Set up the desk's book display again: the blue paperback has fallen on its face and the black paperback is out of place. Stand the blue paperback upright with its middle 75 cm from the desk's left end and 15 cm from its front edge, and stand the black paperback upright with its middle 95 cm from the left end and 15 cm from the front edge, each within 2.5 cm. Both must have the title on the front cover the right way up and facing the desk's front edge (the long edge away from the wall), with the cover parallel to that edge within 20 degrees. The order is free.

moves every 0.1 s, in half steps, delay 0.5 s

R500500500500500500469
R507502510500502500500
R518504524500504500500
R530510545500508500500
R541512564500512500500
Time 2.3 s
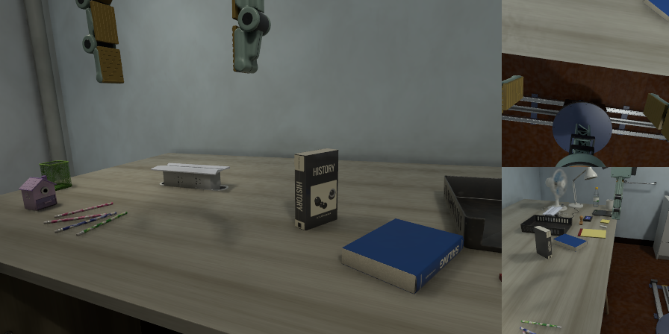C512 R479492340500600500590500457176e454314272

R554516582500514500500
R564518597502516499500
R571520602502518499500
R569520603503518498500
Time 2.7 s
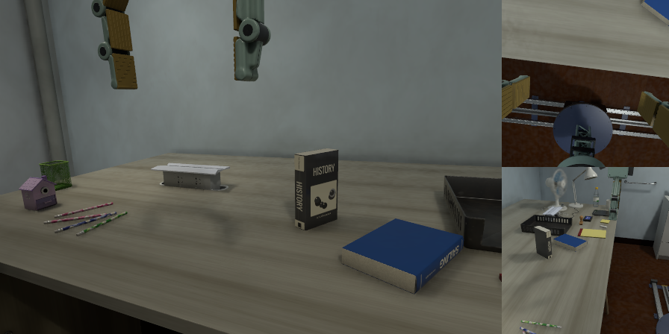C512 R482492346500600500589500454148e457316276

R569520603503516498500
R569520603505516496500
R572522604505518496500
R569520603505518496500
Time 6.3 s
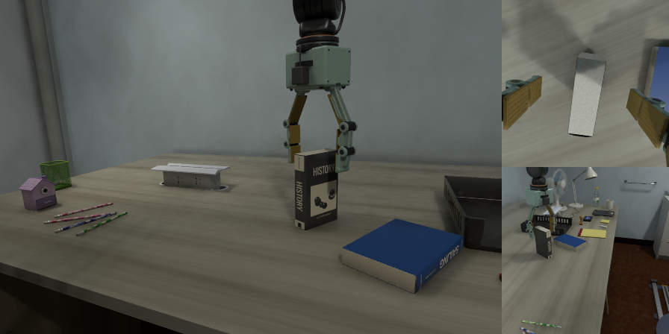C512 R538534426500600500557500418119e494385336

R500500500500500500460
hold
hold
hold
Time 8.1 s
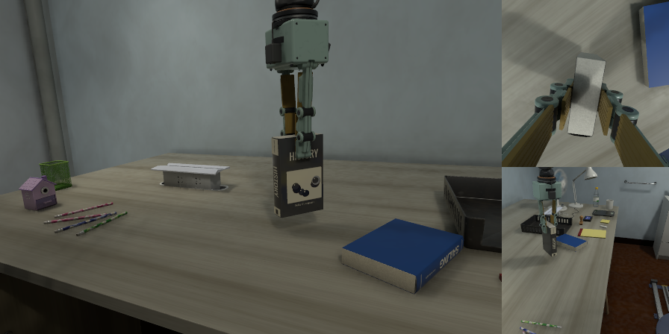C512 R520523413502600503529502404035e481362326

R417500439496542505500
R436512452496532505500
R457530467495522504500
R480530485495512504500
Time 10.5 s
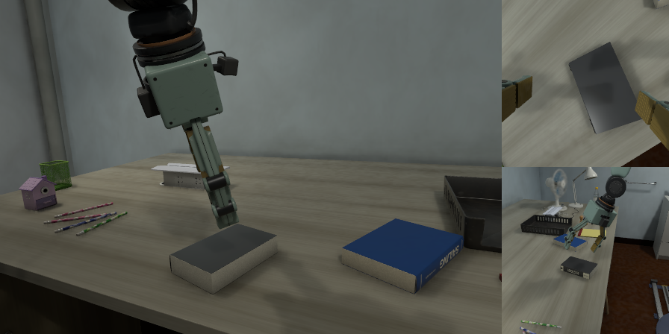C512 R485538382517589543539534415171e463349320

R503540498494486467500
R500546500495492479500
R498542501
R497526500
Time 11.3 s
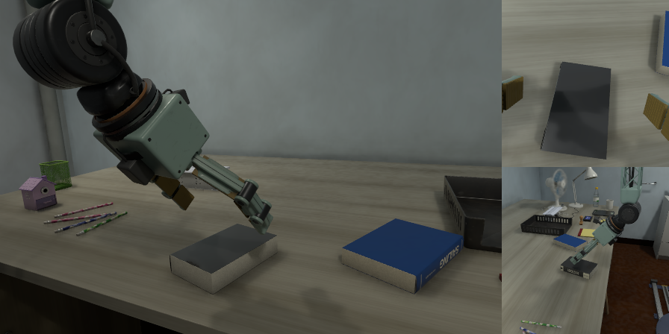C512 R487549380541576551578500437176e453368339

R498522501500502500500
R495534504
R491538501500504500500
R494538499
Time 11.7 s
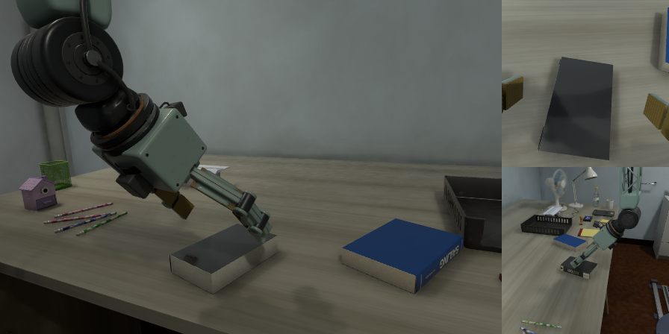C512 R487551380542576550577500436176e452369339

R498532501
R500524500
R500516500
hold
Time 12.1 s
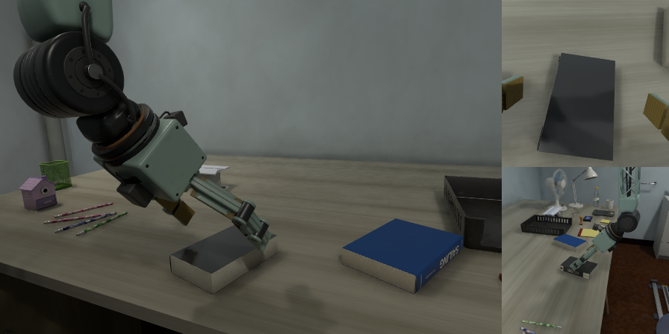C512 R486557381542576550576500435176e451376344

hold
R499500498
hold
R500500500500500500460
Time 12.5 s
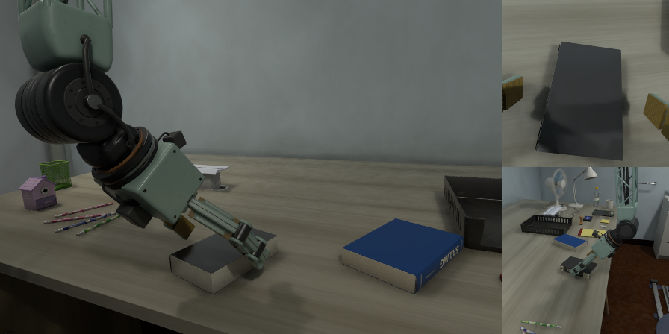C512 R486563381543576549576500435176e451382347

R500500500500500500460
R500500500500500500460
hold
R500500500500500500460
R500500500500500500460
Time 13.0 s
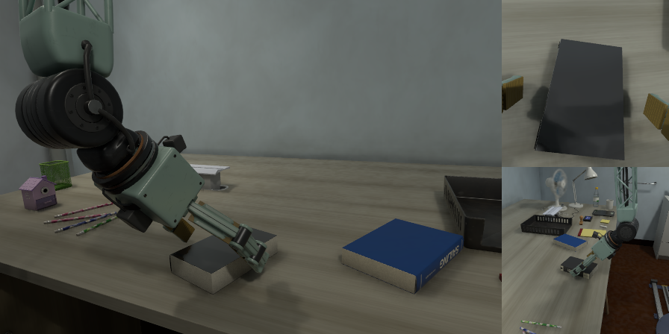C512 R486564380543576549576500435176e451382348

R500500500500500500460
R500500500500500500472
hold
hold
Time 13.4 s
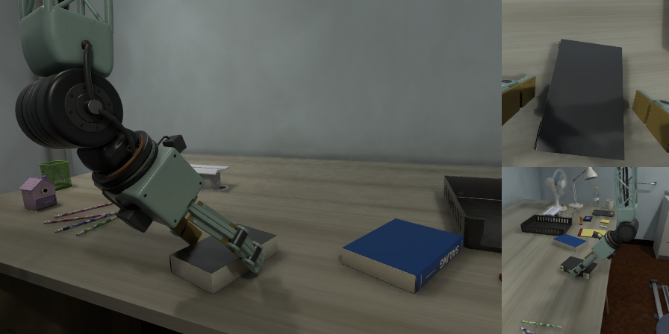C512 R486564381543576549576500435136e451382348

R500498500
R500488500
R500472500
R498450501498500504500
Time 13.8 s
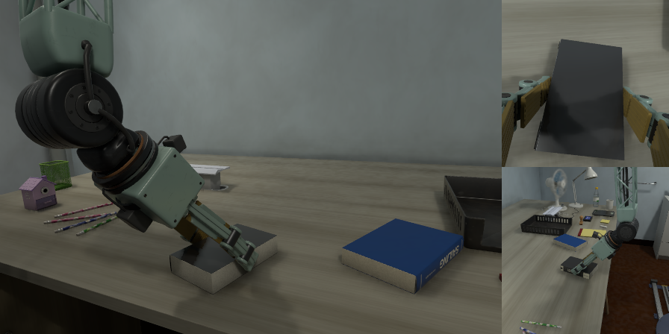C512 R486564381543576549576500435107e451382348

R498438501495502511500
R497446502486502522500
R496460505479502532500
R496466508477500536500
R496466508477498536500
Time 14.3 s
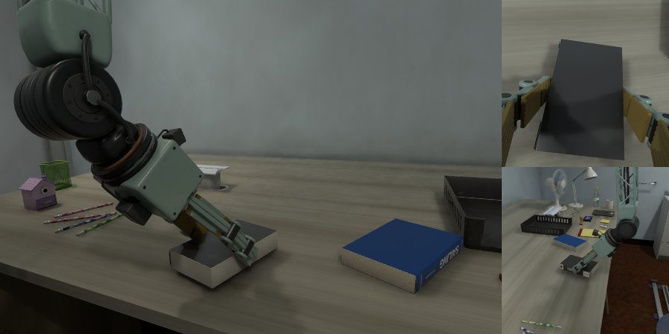C512 R486558381542576549576500435107e451376344

R497468510476496535500
R499472508476496535500
R496474508477494536500
R496470518474490536500
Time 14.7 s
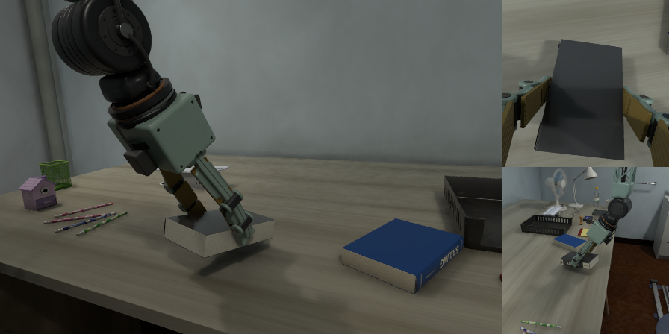C512 R484549381526590536574506433107e458358329

R493478510472488537500
R494484512475488537500
R494486509474486536500
R496490508470484534500
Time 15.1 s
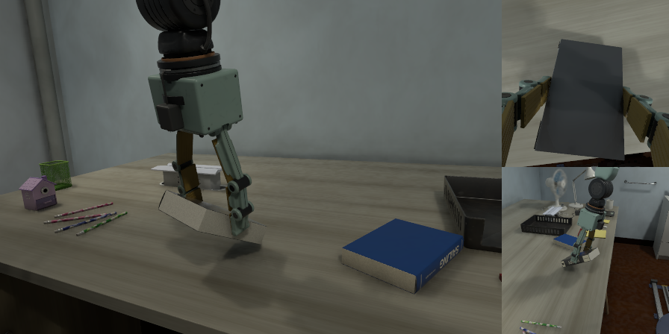C512 R484544383500598519573513433107e469352322

R493494507465480530500
R495496506463478524500
R496500505460478519500
R496500505458476513500
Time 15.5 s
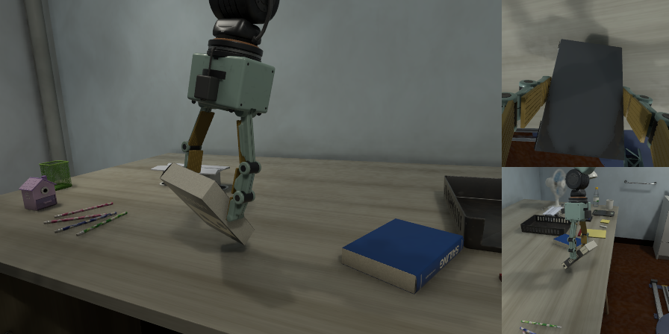C512 R482539384473596495575519437107e480361326

R496502505459476505500
R495504504460478499500
R497514502468484496500
R497528502476490498500
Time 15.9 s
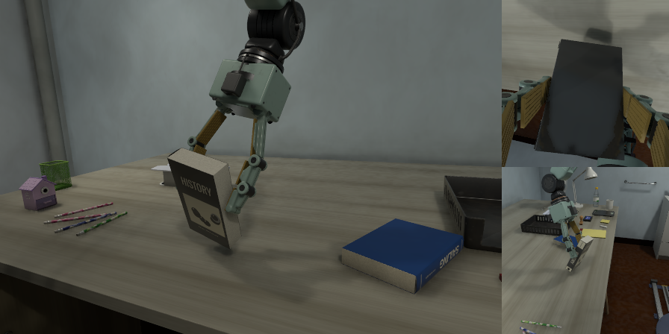C512 R481538386459584464582516444107e485383339

R499532498487494499500
R499530498
R499516498500500500500
hold
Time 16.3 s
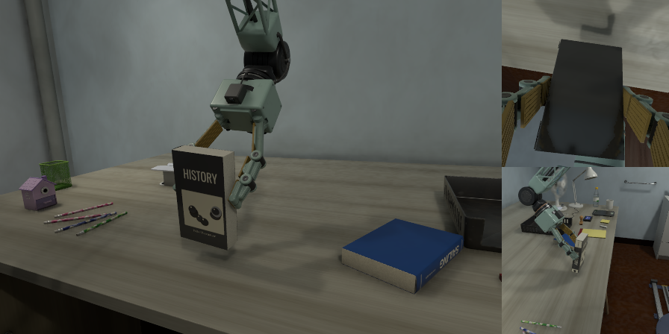C512 R481538387466569436589503455107e480407352

hold
hold
hold
R500500500
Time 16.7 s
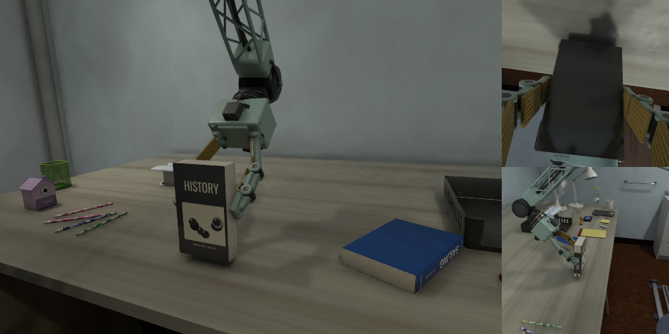C512 R480544387467565431590500457107e479417356

R500502500
R501506502
R501506502
R502506499
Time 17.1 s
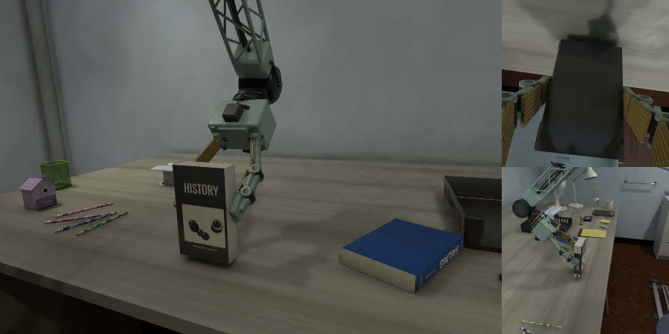C512 R480544387468565432590500457107e479416356

R502506499
R500506500
R498506501
R500504500
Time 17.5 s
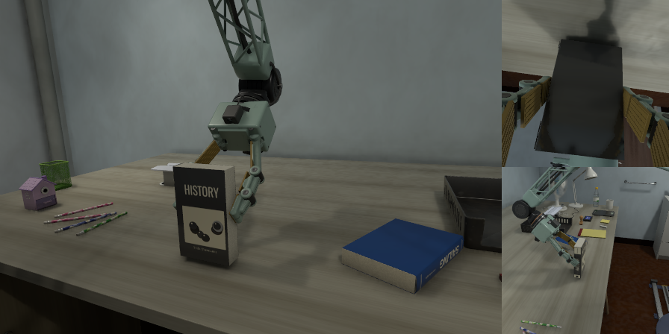C512 R480546387468565432590500457107e480417356

R500504500
R500506500
R500508500
R500498500
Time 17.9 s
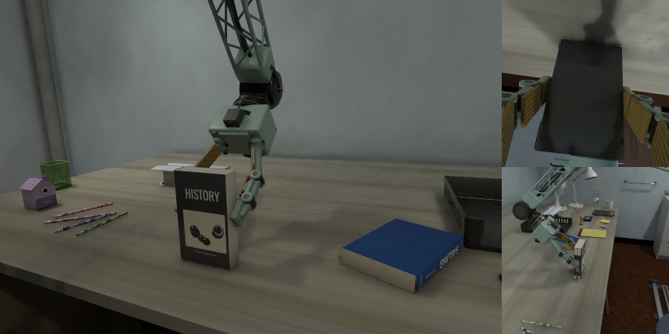C512 R480547387467565432590500457107e480419356

hold
hold
hold
hold
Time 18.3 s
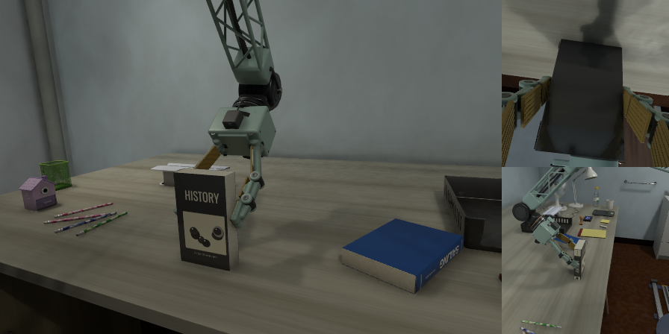C512 R480548387468565431590500457107e479419357

hold
R500500500500500500540
R502500499500500500540
R502500499500500500540
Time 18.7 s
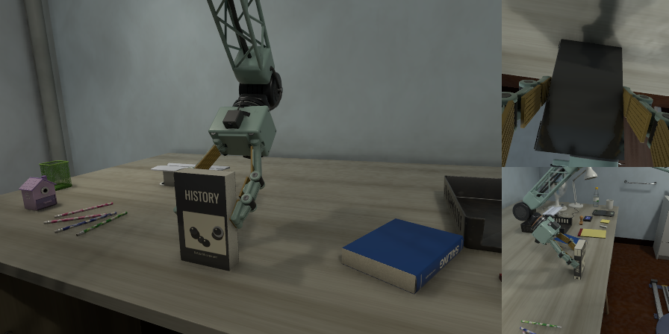C512 R480548387467565432590500457107e480419357

R500500500500500500540
R498500501500500500540
R500500500500500500534
hold
hold
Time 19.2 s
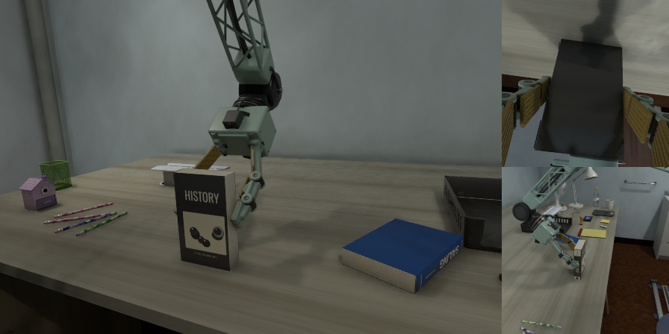C512 R481548387468565432590500457120e480419357

R500498503
R505486514
R513472525
R528458539
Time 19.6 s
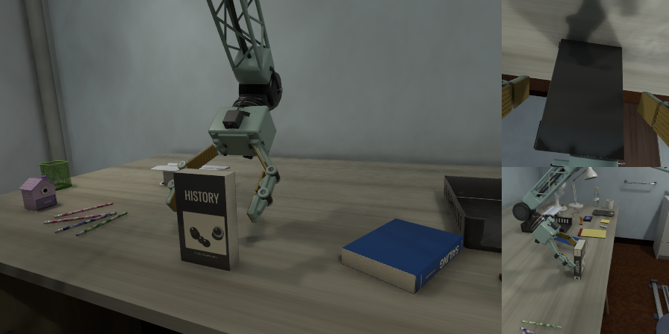C512 R481548387468565432590500457175e480419357

R546450543500502500500
R574456538503508498500
R598468520505512496500
R614490497506514495500
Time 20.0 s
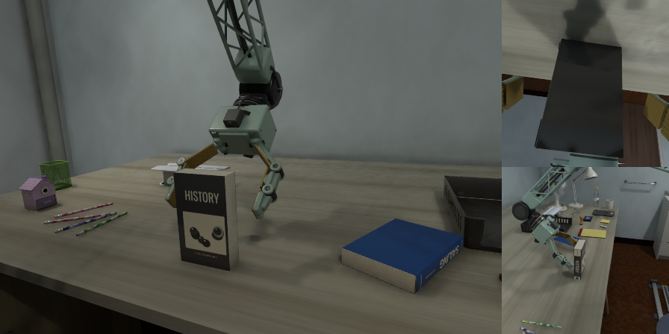C512 R481546389468565432590500457176e480419357

R619510481508516494500
R621518472508518494500
R621518472508518494500
R617518475509516491500
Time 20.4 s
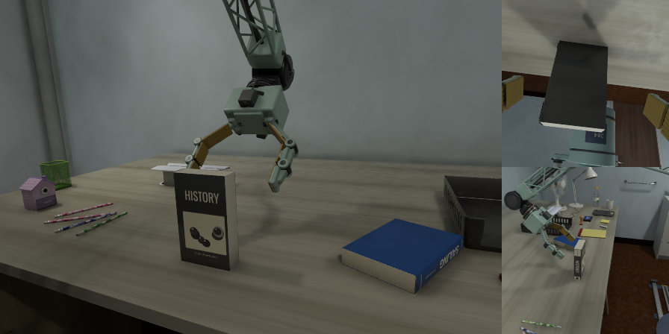C512 R494536397467568434589499454176e488423355

R617518475509516491500
R617518475509518491500
R617518475509518491500
R617516475507516493500
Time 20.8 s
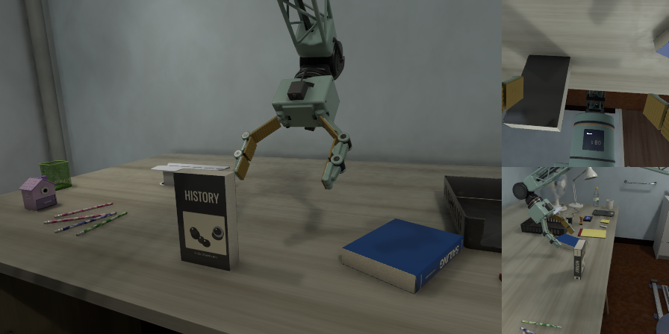C512 R520538393461572442582499443176e507424346

R611520477508516494500
R592534481506514495500
R564542486504510495500
R533548494
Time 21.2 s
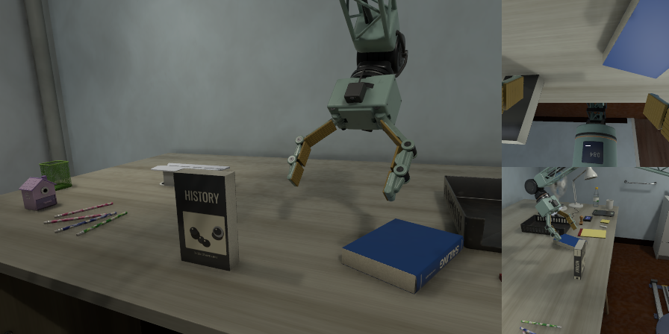C512 R545541387457577452573499432176e523427337

R509540499
R501524502
hold
hold
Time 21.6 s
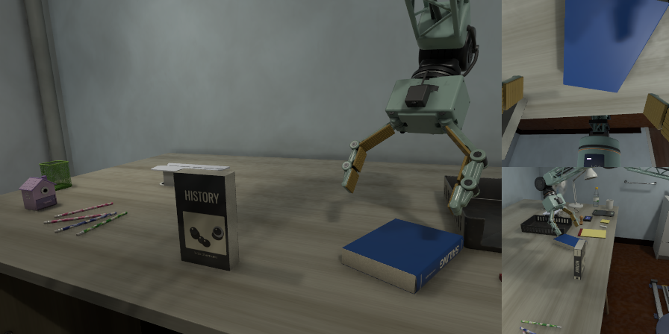C512 R567547381454580461565500424176e536438330

R498500501502500499500
hold
R500500500
R501504502
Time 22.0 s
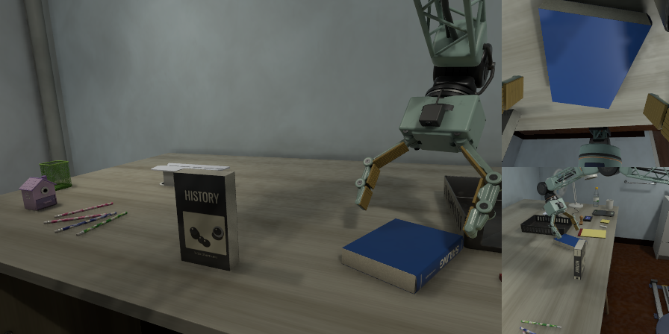C512 R570554381454580461564500423176e537443330

R500516500
R500530500
R500540500
R500542500
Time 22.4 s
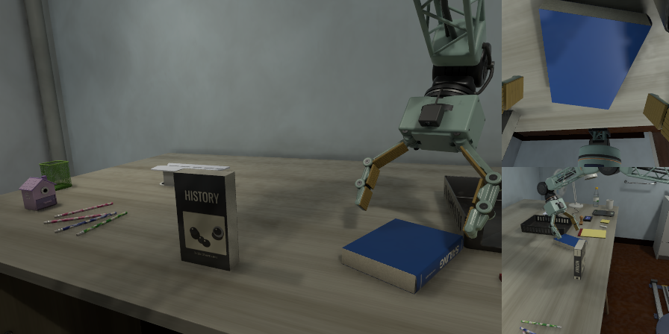C512 R570553381455581462564500423176e537441330

R500534500
R500522500
R500510500
hold
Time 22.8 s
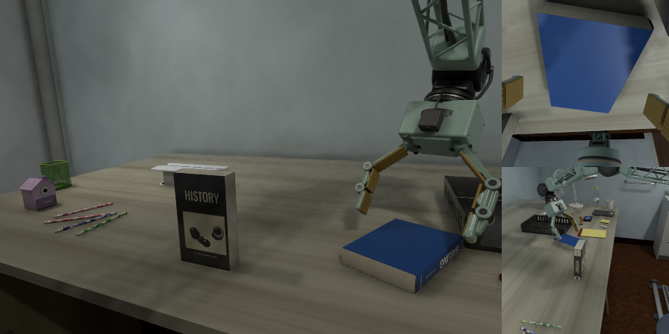C512 R570558381455581462564500423176e537446330

hold
R500500500500500500460
R500500500500500500460
R500500500500500500460
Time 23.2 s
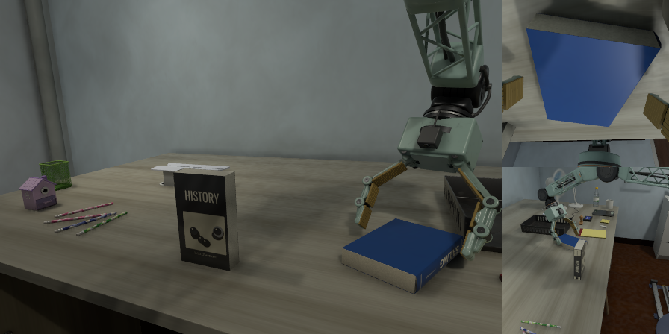C512 R570564381455581462564500423176e537450330

R500500500500500500460
R500502500500500500465
hold
hold
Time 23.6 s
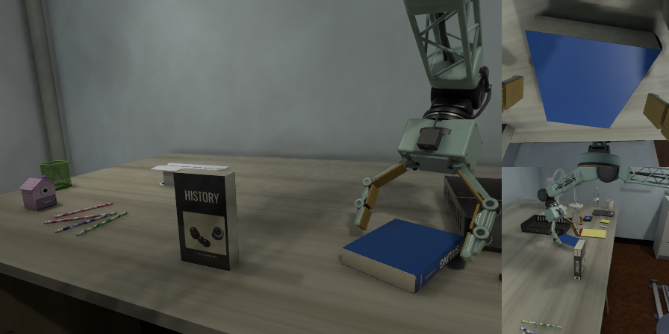C512 R570564381455581462564500423171e537450330

R500492500
R500480500
R500456500
R500436500
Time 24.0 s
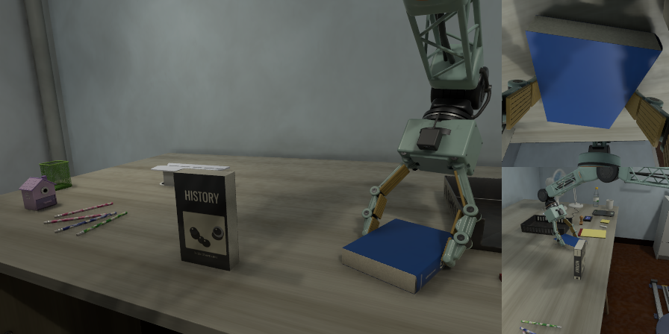C512 R570564381455581462564500423128e537450331

R496412508503496500500
R485398520505488504500
R469410542513474508500
R451444562519460513500
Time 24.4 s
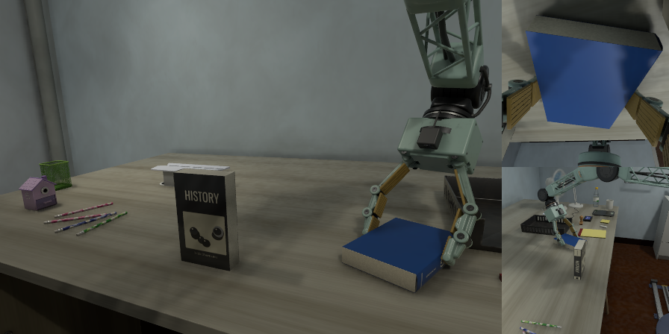C512 R570562381455581462564500423128e537446330

R441468572522454516500
R438476574523452518500
R439476573524454517500
R440478570526454516500
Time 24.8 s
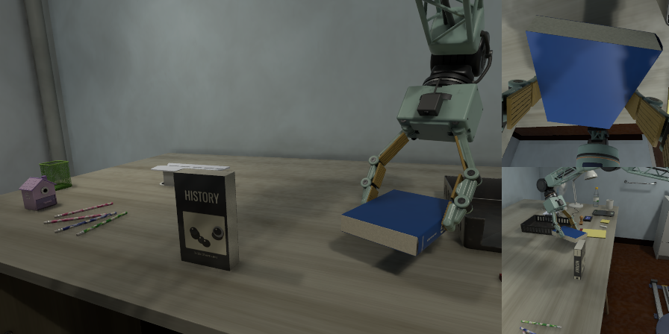C512 R568543384456582463569504428128e533431331

R437478567524454517500
R438478564524454517500
R436480561524454517500
R434482555523454518500
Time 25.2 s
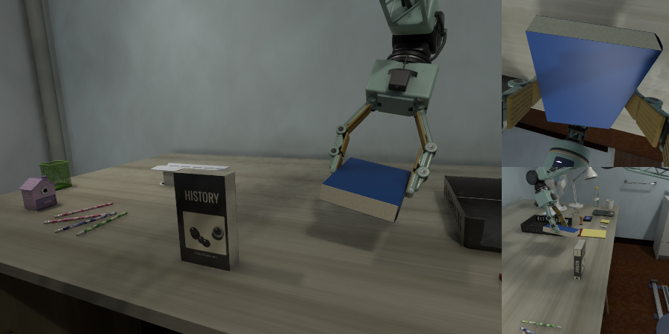C512 R555536400460584462588523459128e522434339

R433484551523452518500
R432484546520452518500
R432484542518452519500
R431488537520452520500
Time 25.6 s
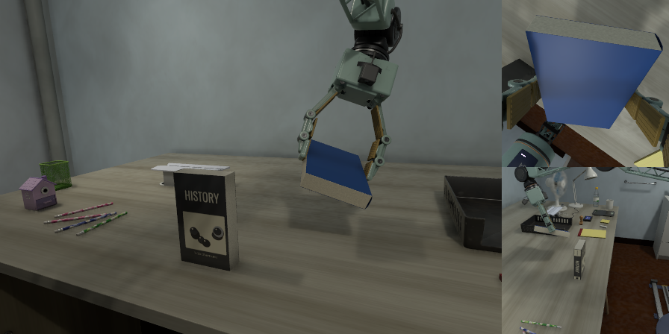C512 R542531415464586464592538499128e512435346

R429490529518452522500
R426488524515452521500
R424492518514452522500
R424496510512452523500
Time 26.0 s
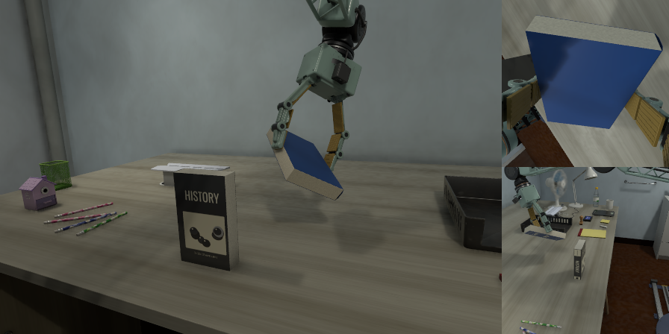C512 R527528426466588465580546539128e502436352

R424496503510452525500
R420498498509452526500
R417502491510452527500
R418504485508452529500
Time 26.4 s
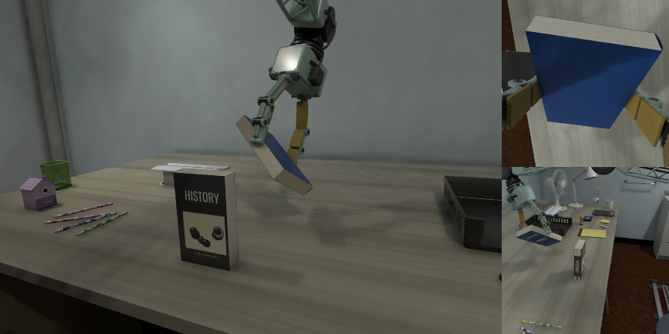C512 R511527433466587464551549571128e493436356

R419504480505454528500
R416506476504454529500
R415506467503454532500
R414508463502456533500
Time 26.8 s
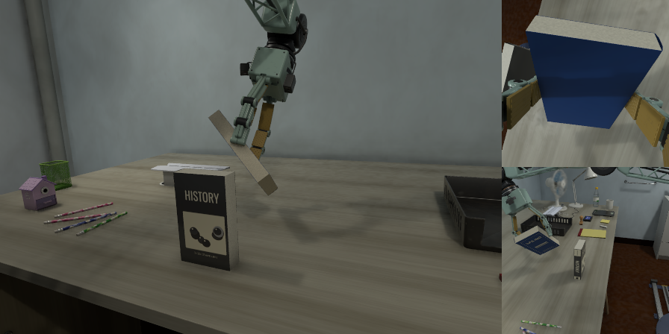C512 R494527433465584458510548587128e483434359

R414510459500456534500
R412512457498456536500
R412514453498458536500
R412516450500460537500
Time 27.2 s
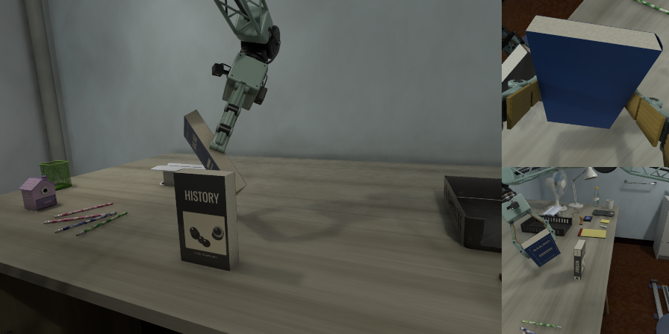C512 R475529428464579450468540586128e473431361

R418514451498462536500
R428512458498468531500
R445518468498476524500
R466526477497486517500
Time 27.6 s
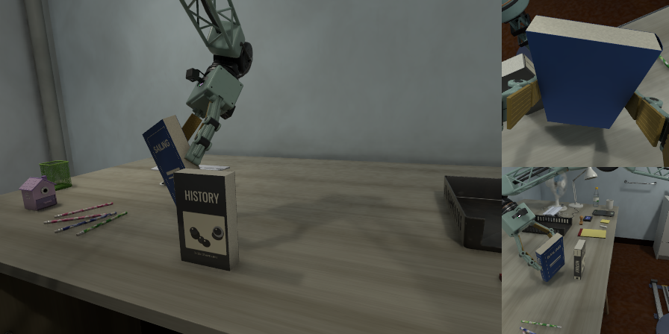C512 R456531420464570438432525569128e462430364

R483530487497494510500
R495526496
R501516502
R503508500
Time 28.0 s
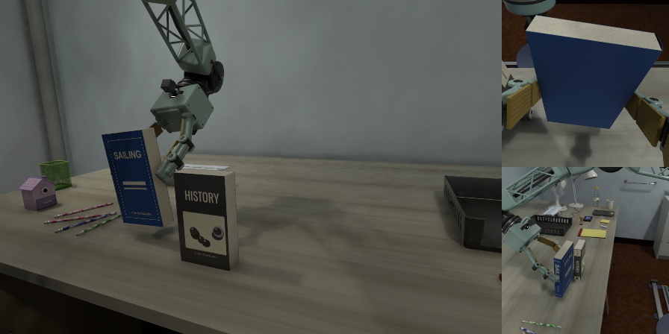C512 R438535410466562429412505547128e452430365

hold
hold
hold
R500500500
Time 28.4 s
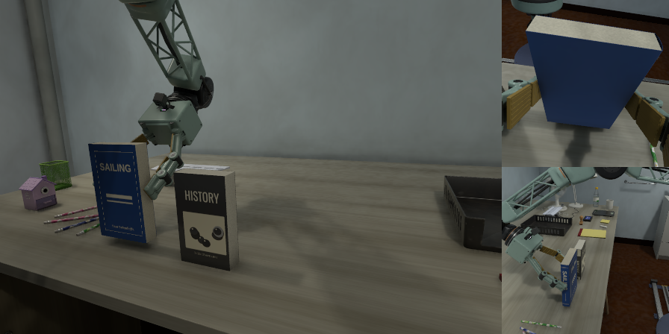C512 R435541408466559426409501542128e451436367

R498504501501500502500
R500506503
R501508502
R500508500
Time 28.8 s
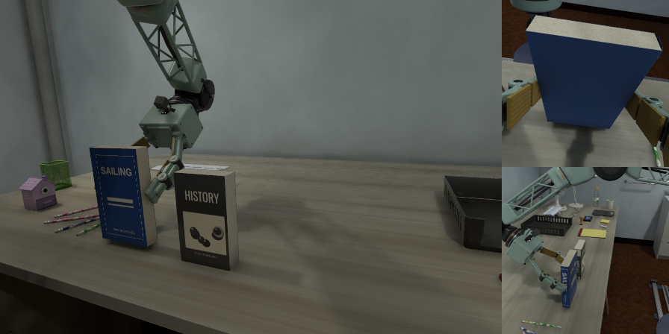C512 R435542408466559427410501543128e451435366

R500506500
R500504500
R500504500
R500504500
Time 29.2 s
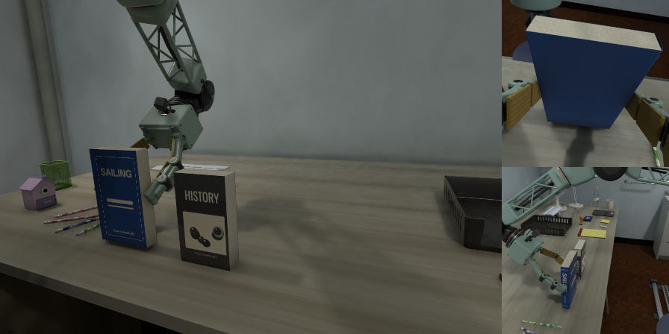C512 R435543408466559427409500543128e451436367

R500504500
R500506500
R500498500
hold
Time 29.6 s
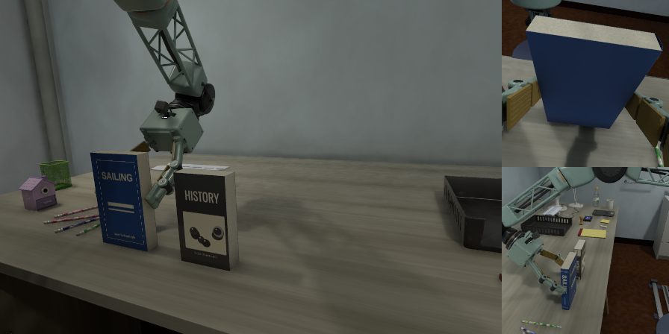C512 R435545408466559427410500543128e451437367

hold
hold
hold
hold
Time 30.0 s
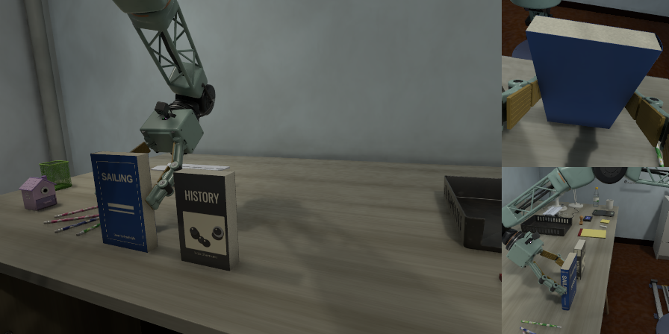C512 R435545408465559427410500543128e452438367

R500500500500500500540
R500500500500500500540
R500500500500500500540
R500500500500500500540
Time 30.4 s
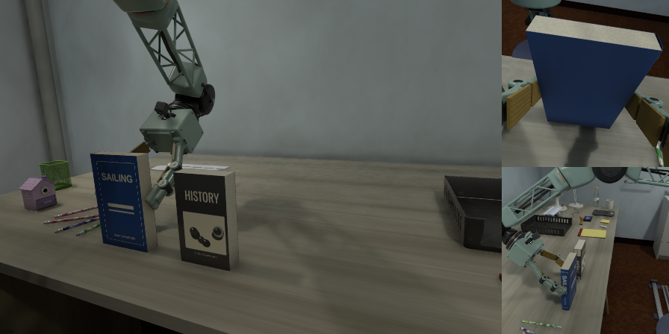C512 R435545408466559427410500543128e451438367

R500500500500500500530
hold
hold
hold
R500498500
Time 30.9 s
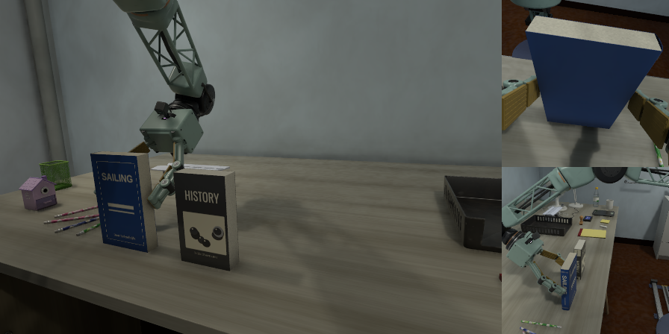C512 R435545408466559427410500543151e451437367

R499486498
R498468497
R498448494
R498434494
R497418492
